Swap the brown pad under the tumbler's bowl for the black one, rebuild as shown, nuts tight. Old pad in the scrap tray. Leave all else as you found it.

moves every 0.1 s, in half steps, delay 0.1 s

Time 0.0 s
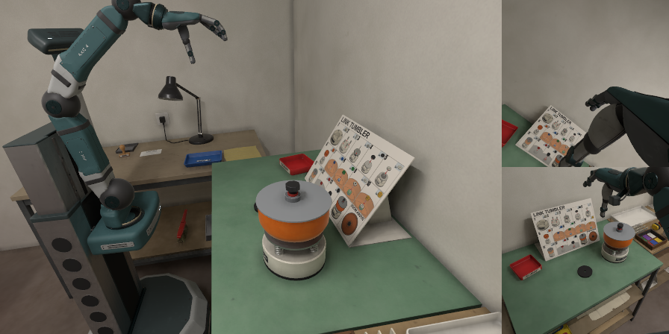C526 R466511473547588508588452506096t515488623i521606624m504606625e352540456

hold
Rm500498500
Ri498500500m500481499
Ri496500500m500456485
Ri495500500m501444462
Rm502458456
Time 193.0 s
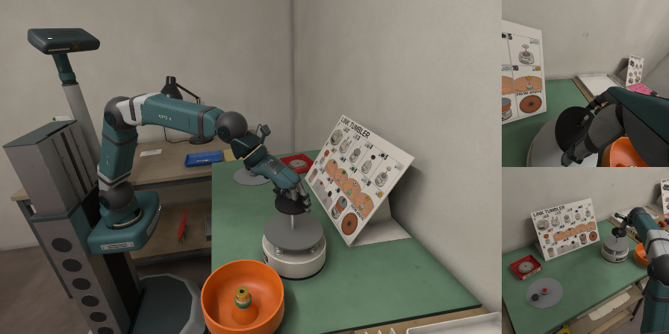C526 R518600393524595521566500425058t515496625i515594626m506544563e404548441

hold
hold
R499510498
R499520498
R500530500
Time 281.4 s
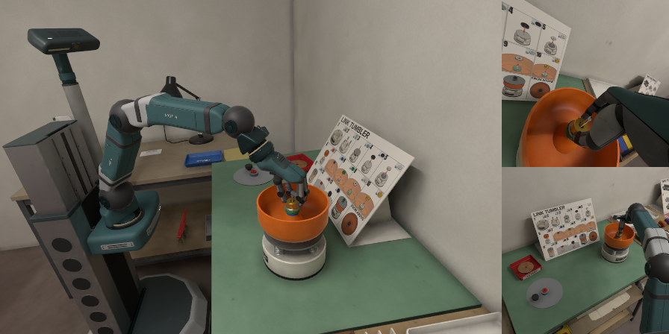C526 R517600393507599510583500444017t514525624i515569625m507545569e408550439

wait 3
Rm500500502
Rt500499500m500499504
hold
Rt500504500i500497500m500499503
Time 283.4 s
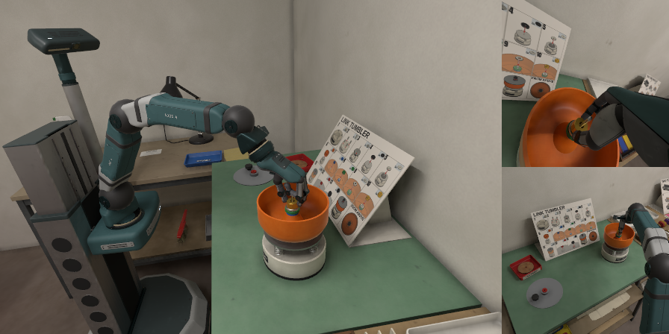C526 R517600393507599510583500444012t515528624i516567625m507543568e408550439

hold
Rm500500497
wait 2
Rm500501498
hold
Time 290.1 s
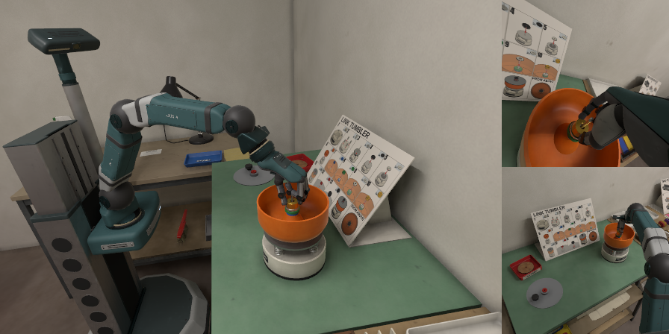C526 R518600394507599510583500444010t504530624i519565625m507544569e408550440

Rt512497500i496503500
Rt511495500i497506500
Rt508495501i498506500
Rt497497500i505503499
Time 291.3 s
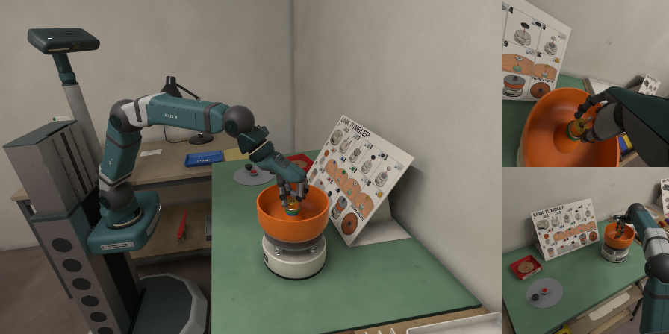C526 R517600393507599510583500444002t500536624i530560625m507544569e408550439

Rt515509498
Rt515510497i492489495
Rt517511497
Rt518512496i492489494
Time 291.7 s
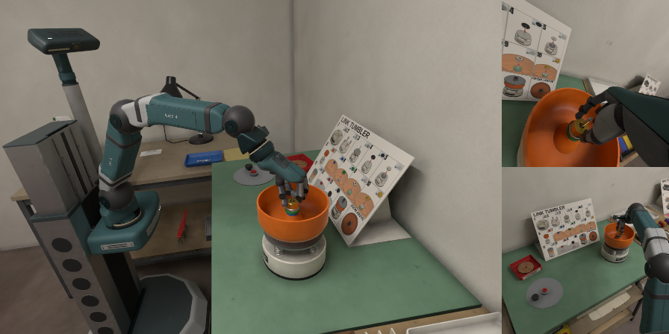C526 R518600394507599510583500444004t500534623i527561625m507544569e408550440

Rt520513496i493488495
Ri493487495
Rt517516495
Rt513498501i495502500
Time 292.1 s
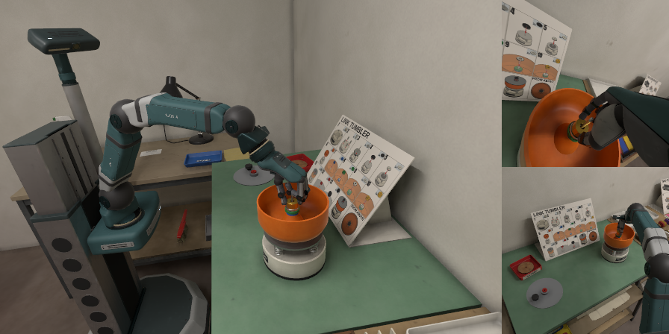C526 R518600394507599510583500444010t504529624i518565625m507544569e408550440

Rt511496500i497505500
Rt509496500i498506500
Rt500497500i502503500
Rt490499500i509500500
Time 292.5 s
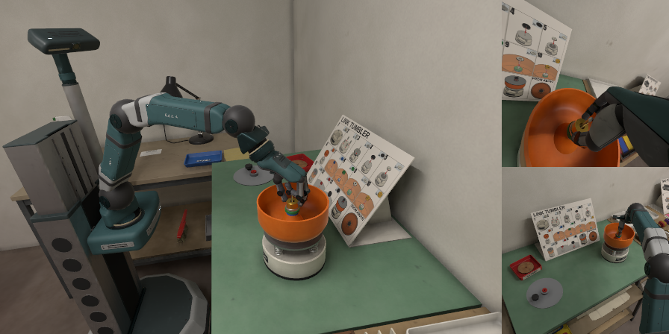C526 R517600394507599510583500444018t516525624i515571625m507544569e408550439

Rt484504500i515495500
Rt483509500i516492500
Rt491510500i509491500
Rt502513499i500489498
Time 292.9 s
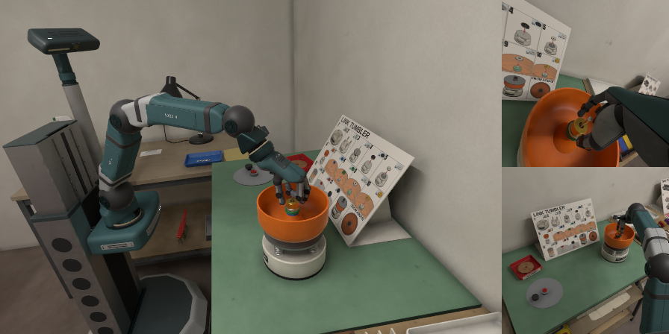C526 R517600393507599510583500444012t499529625i531566625m507544569e408550439

Rt511515498i493485496
Rt513515498i491485495
Rt514509499i493489496
Rt514509499i493489496
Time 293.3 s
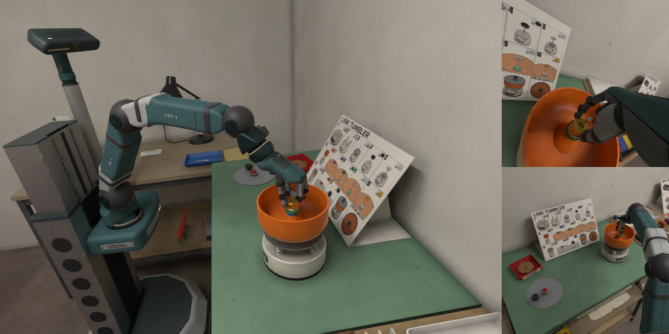C526 R517600393507599510583500444002t500535624i529560625m507544569e408550439

Rt515510498i493489495
Rt516510497i492489495
Rt517511496i492489494
Rt519512496i492488495
Ri493488495
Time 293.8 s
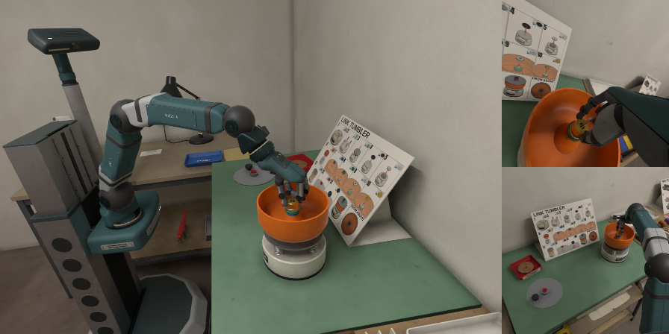C526 R518600394507599510583500444005t500533622i524562624m507544569e408550440

Rt519515496i494487495
Rt518516496
Rt514511498i498490497
Rt510501500i499500500
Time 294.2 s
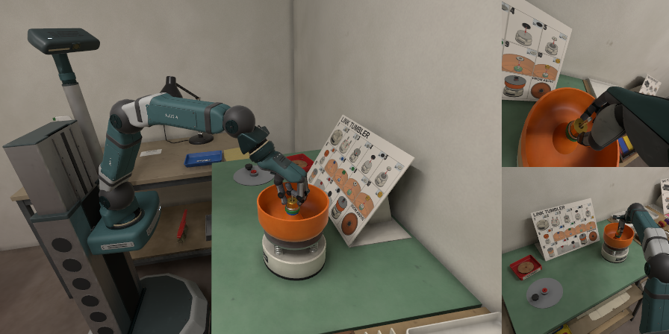C526 R518600393507599510583500444010t507530624i516565624m507544569e408550439

Rt510494500i499506500
Ri499506500
Rt505496500
Rt500498500i501502500
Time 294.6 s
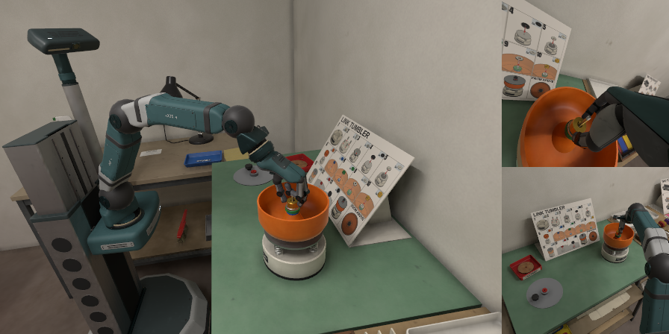C526 R517600394507599510583500444018t516525624i514571625m507544569e408550439

hold
Rt500501500i499500500
Rt500499500i500500501m500500502
Rt499499501m499499505
Rm499499504
Rt499488500i500511500m500500502
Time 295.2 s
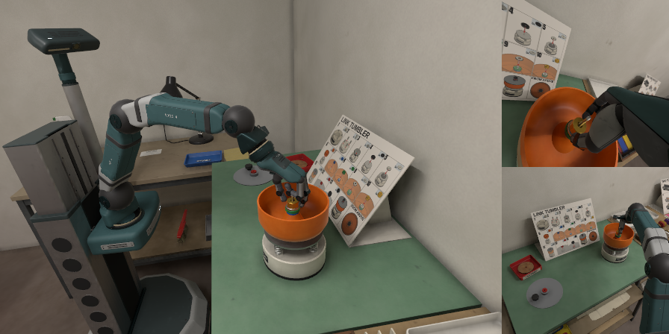C526 R517600393507599510583500444020t515523624i515572626m506543573e408550439

R500498500m500500501
R500488500
R500472500m500500501
R500456500
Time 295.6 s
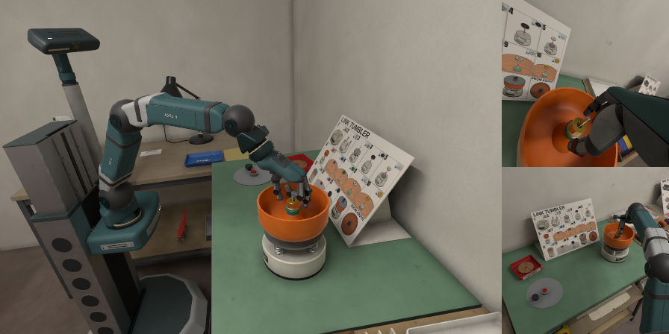C526 R517598393507599510583500444036t515512624i515582625m506543574e408550439

R499442503
R497440509500498500500
R495446525500496500500
R492458547500492500500
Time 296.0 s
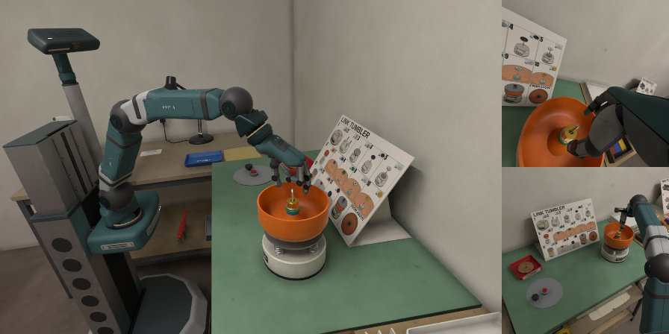C526 R517587395507599510583500444037t515511624i515583625m506543574e408550440

R489472569498488501500
R484484587499482503500
R481498603499480503500
R479508610499478503500
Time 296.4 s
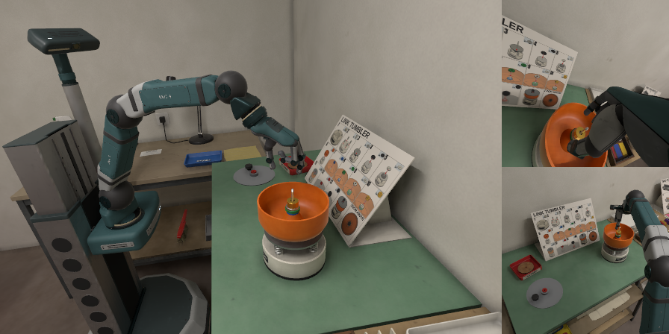C526 R514581410505599509588500453037t515511624i515583625m506543574e401545447

R479514612498476501500
R481520611498476501500
R479524612499476503500
R479528612499476503500
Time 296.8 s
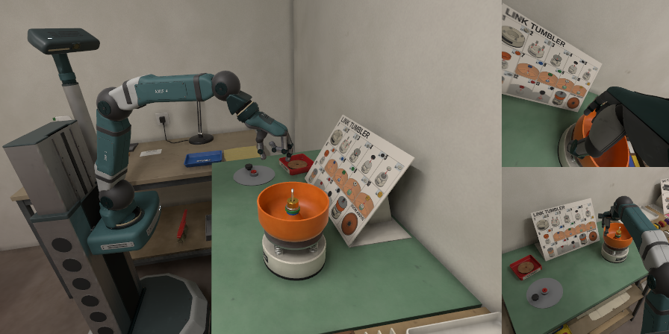C526 R509585432503600507595499468037t515511624i515583625m506543574e392542453

R479530612498474501500
R481532611498474501500
R481534611498474501500
R481538611498474501500
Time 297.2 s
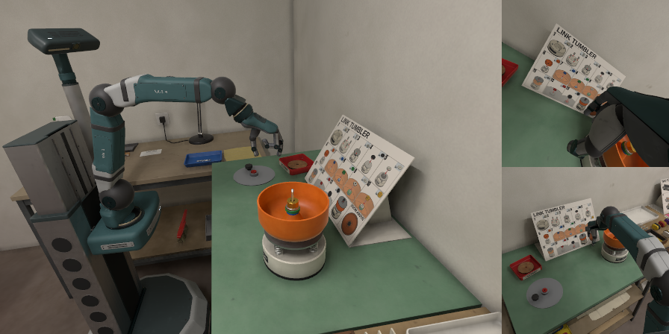C526 R505592454501600506599499487037t515511624i515583625m506543574e386540457

R479538610498474501500
R479540610498474501500
R481544609498474501500
R481546609498474501500
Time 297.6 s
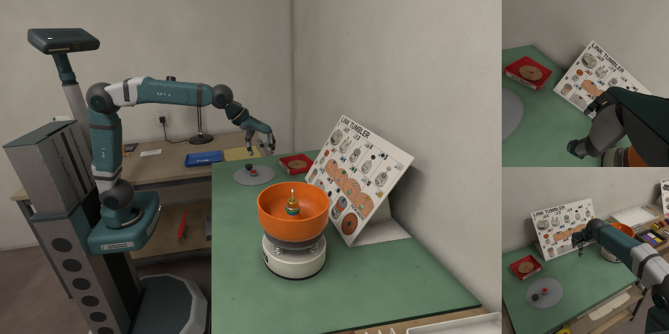C526 R500600476500600503600500506037t515511624i515583625m506543574e384540460

R481546609498474501500
R480548607498474501500
R479554605500476500500
R480558601499476498500
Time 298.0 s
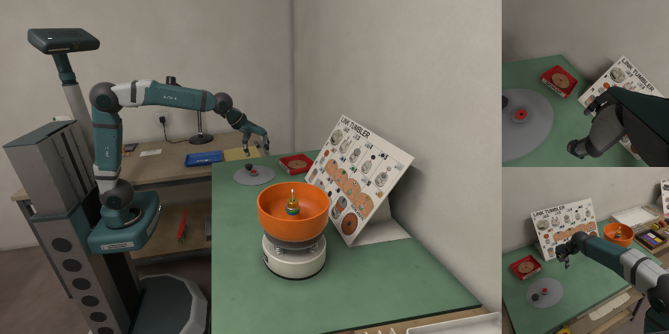C526 R496610497499600501597500525037t515511624i515583625m506543574e386540463

R481560597499478498500
R483558585500480500500
R486554568500484500500
R490546547500490500500
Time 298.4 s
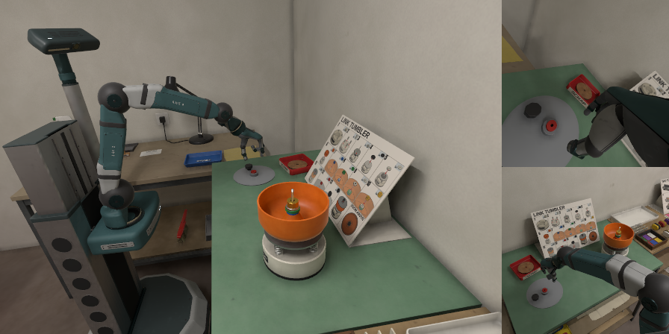C526 R492622515500600500592500539037t515511624i515583625m506543574e391542467

R494534527500494500500
R498522513
hold
hold
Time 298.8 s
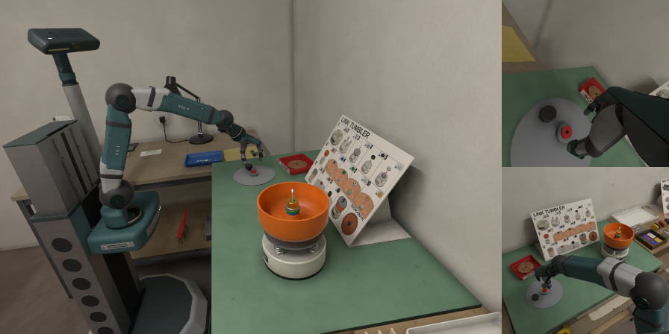C526 R491629519500600500590500543037t515511624i515583625m506543574e393543469

R498500501
hold
R500504500
R500516500
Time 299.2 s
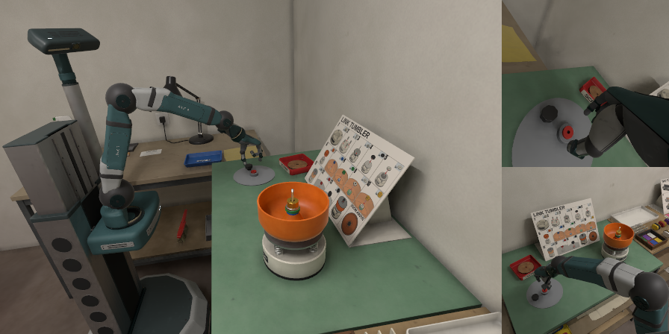C526 R491629520500600500591500543037t515511624i515583625m506543574e393543469

R501530502
R503544501
R502548499
R500544500
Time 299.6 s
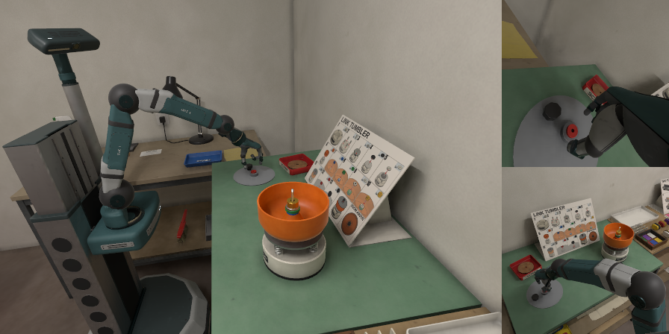C526 R491636520500600500590500543037t515511624i515583625m506543574e396544471

R500532500
R500522500
R500512500
R500504500
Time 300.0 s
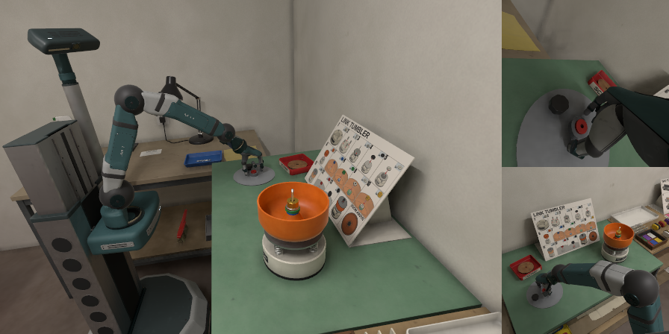C526 R491642520500600500591500543037t515511624i515583625m506543574e398545472

hold
hold
Rt500506500i500495500
Rt500513500i500488500
Rt500513500i500488500
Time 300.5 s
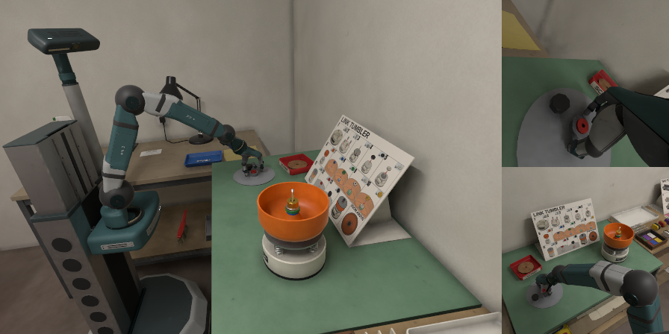C526 R491642520500600500591500543033t515514624i515580625m506543574e398545472

Rt500511500i500488500
Rt500497500i500498500
Rt501503499i501493498m500500499
Rt502511498i502487497m500500497
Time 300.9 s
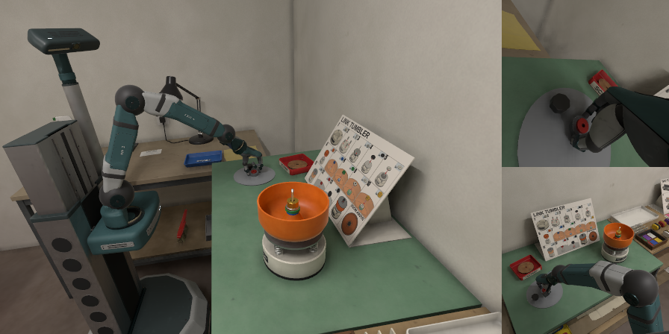C526 R491642520500600500590500543023t515520624i515572626m506543574e398545472

Rt502519496i502483496
Rm500500497
Rt501519495i502482495m500500497
Rm500500497
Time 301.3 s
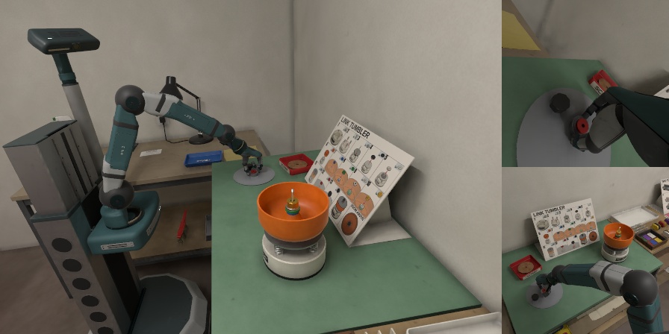C526 R491642520500600500590500543020t515522624i515570625m506543570e398545472

R500494500m500500497
R500490500m500500497
R500484500
R500484500m500500497
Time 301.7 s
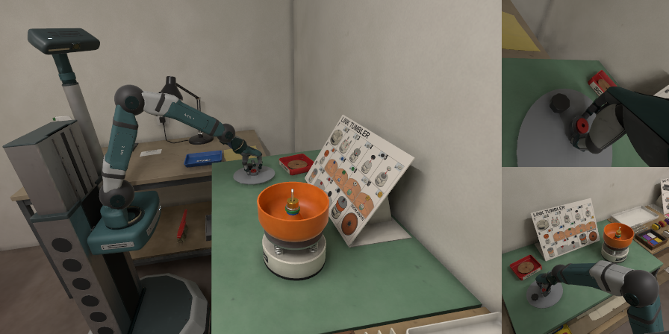C526 R491641520500600500590500543020t515522624i515570625m507543567e398544471

R499488498
hold
Rt501518496m500501498
hold
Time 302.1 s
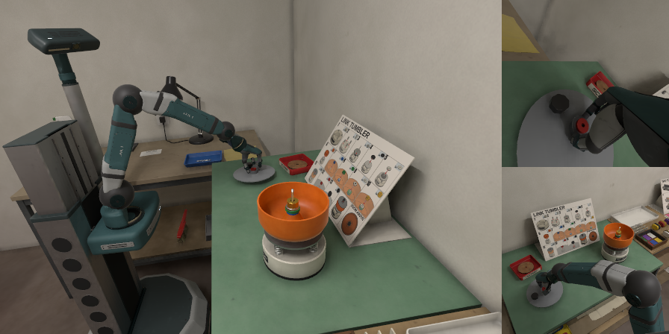C526 R491639520500600500591500543020t515522624i515570625m507544564e397544471

R500498500
R499488498
R501474496500502500500
R503460482502504499500
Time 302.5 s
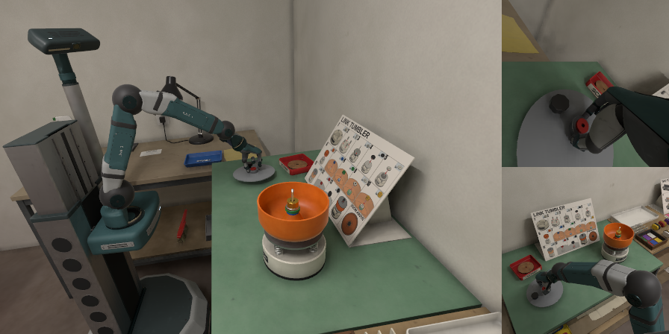C526 R491637519500600500591500542021t515522624i515570625m507544563e396544470

R507452468502508499500
R511444450500512500500
R515440436500514500500
R516438421500518500500
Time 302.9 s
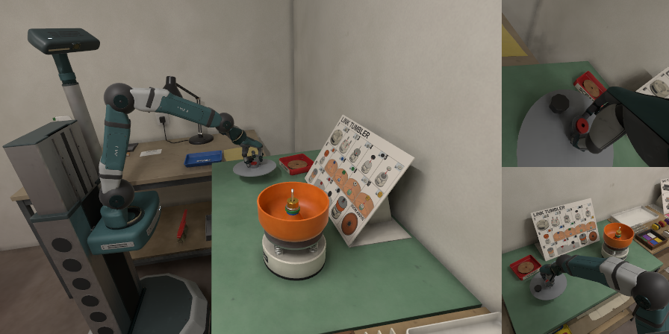C526 R494626510500600501594500535021t515522624i515570625m507544563e391542466

R518436412501520502500
R519438408501522502500
R519442403500522500500
R520442401502524499500
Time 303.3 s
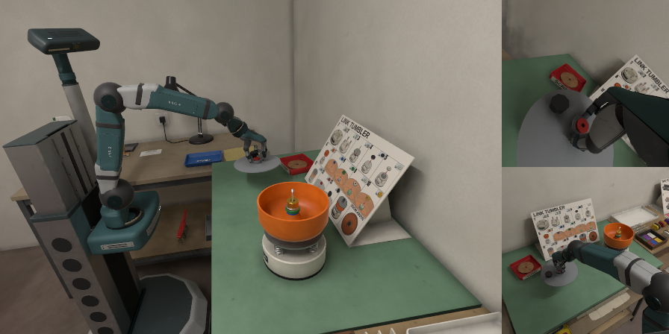C526 R497613492500600502598500520021t515522624i515570625m507544563e386540462

R520446399500524500500
R522448398500522500500
R521448396500522500500
R521450396500524500500
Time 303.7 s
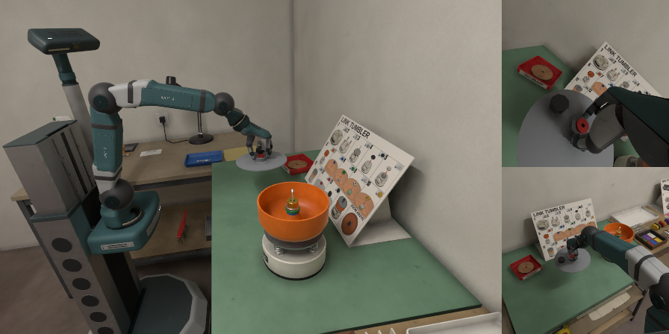C526 R502602472500600503600500504021t515522624i515570625m507544563e385540459

R521452395502524499500
R521454395500524500500
R521456395500522500500
R522458392500522500500
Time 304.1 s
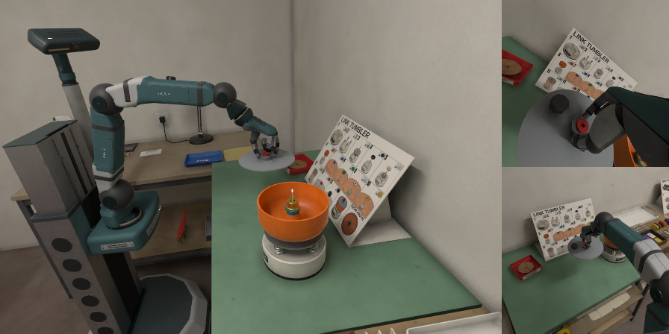C526 R506592451501600504599500487021t515522624i515570625m507544563e388541456

R522460392500522500500
R520462393502522499500
R519464391502522499500
R519468391502522499500
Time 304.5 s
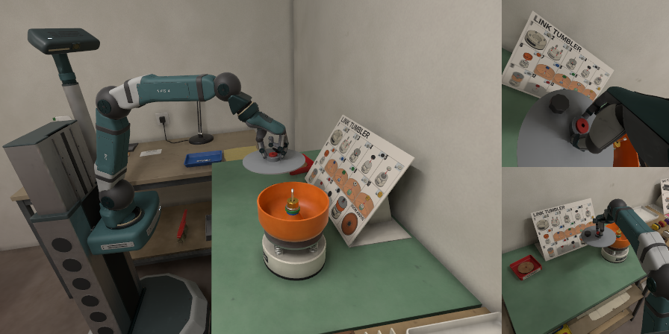C526 R511584430501600505596500471021t515522624i515570625m507544563e396543452

R519472391500520500500
R519478391499520498500
R520486393499518498500
R517498404499516498500
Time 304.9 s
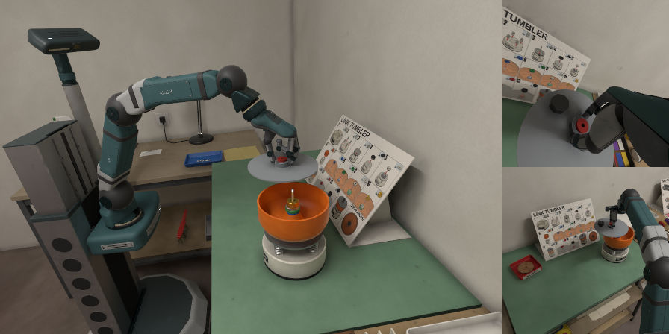C526 R515580408502600506590500457021t515522624i515570625m507544563e405548444

R514510420500514500500
R509522444500510500500
R505528465499506498500
R500526481
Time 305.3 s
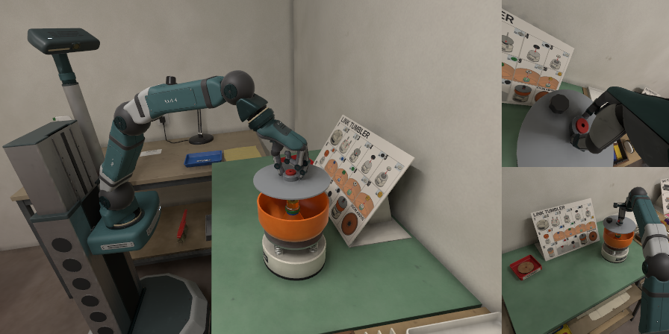C526 R518584395503600506587500451021t515522624i515570625m507544563e410552439

R499516492
R499508498
R500502500
hold
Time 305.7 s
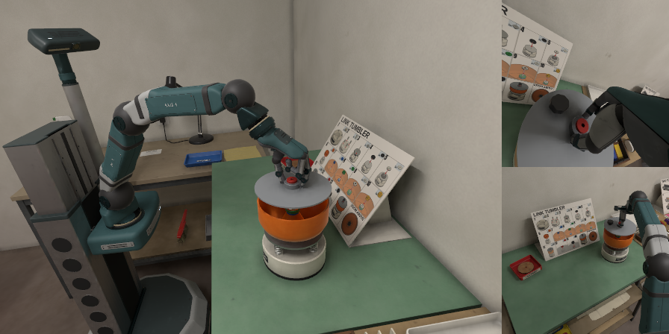C526 R518586394504600506587500450021t515522624i515570625m507544563e410551439

hold
R500500500
R501502497
R501504497
R502506499
R500508500
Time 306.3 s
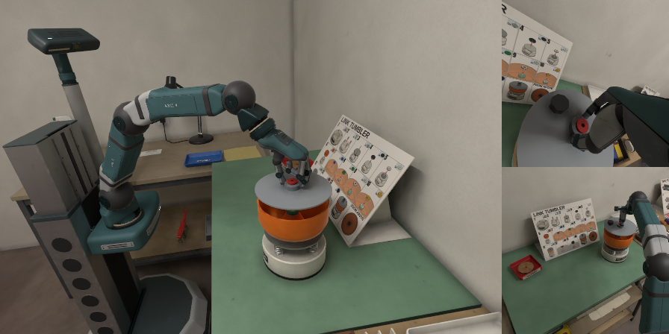C526 R518587394503600506587500450021t515522624i515570625m507544563e410551439

R500510500
R500510500
R500508500
R498508501t500519495m500501499
